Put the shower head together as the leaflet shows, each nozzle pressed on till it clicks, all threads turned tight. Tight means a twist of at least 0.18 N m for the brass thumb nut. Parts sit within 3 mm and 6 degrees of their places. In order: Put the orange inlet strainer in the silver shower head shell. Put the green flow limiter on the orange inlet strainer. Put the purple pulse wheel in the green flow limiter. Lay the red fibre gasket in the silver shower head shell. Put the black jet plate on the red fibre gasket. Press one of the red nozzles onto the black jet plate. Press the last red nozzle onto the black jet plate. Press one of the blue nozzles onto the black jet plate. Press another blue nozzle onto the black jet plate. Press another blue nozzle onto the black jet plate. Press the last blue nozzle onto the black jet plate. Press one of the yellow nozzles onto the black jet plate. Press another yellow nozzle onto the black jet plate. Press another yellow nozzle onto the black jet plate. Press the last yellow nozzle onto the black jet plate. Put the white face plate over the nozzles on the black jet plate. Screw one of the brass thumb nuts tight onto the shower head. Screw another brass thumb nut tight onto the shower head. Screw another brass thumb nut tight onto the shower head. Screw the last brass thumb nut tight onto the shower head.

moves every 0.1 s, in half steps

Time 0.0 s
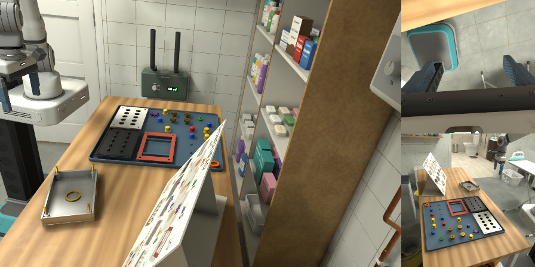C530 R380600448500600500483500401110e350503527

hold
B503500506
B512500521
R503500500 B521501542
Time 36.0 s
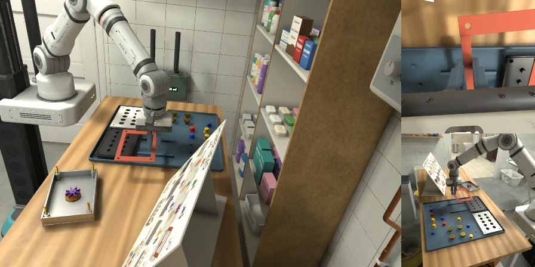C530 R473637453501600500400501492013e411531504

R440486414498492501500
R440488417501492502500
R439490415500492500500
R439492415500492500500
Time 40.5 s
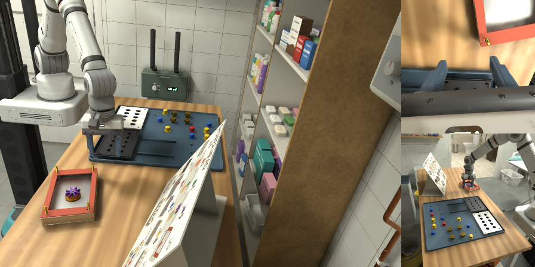C530 R440635442500600499401500487068e394522500

R500496606500510500500
R500498606500510500500
R502502606502510499500
R501504605503510501500
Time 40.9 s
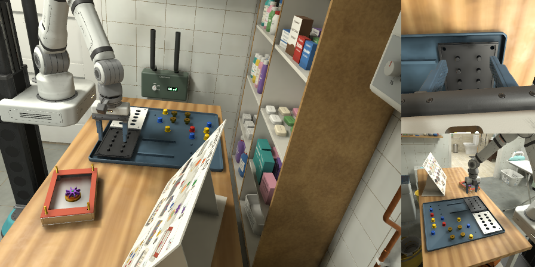C530 R440635464500600499400500495068e392514513

R500508598503510501500
R500512582500508500500
R499516564500506500500
R500512537502504499500
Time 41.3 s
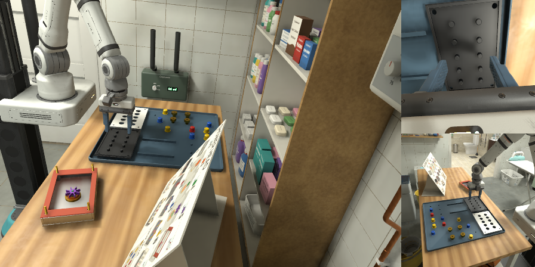C530 R440637481500600499400500500068e391511521

hold
hold
hold
R500522500
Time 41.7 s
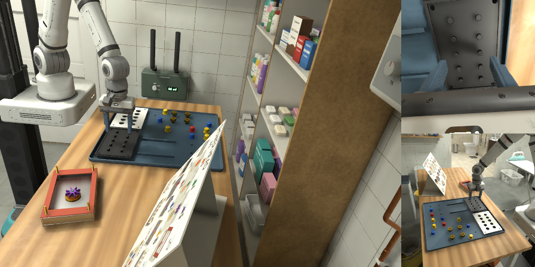C530 R440638481501600500400501501068e391511521

R500544500500498500500
R500548500
R502534499
R500522500
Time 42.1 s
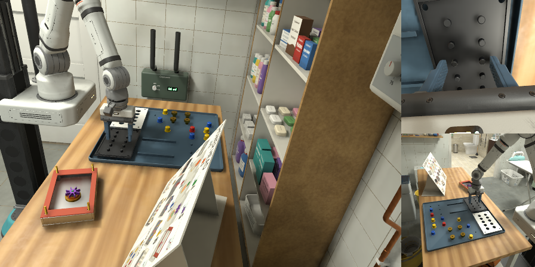C530 R440647481500600500400500500068e396514518

R500514500
R500506500
hold
R500500500
hold
R500500500500500500480
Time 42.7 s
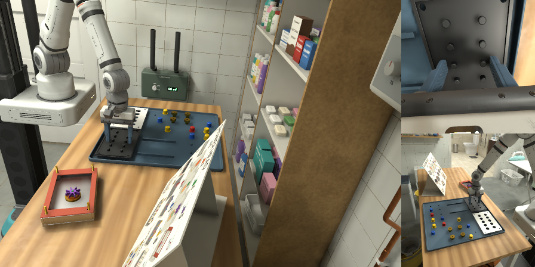C530 R440648481500600500400500500068e397515517

hold
hold
hold
hold
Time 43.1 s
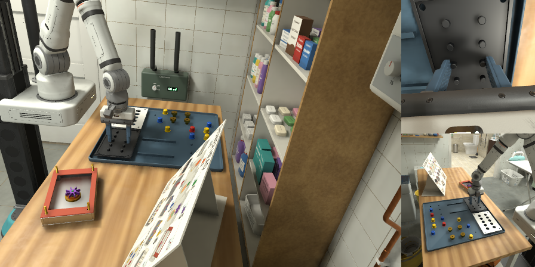C530 R440648481500600500400500500055e397515517

hold
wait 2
R498472492500500500504
R495446480500498500500
R490440449500494500500
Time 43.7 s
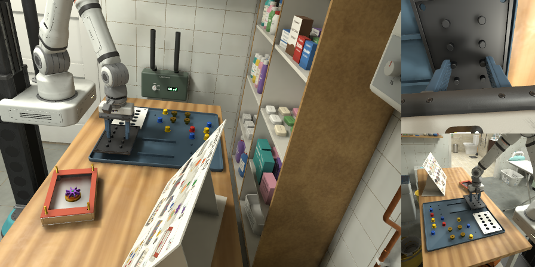C530 R439641478501600500400501499055e394513518

R482456418501492502500
R479470402501492502500
R478478400498490501500
R478480400497490499500
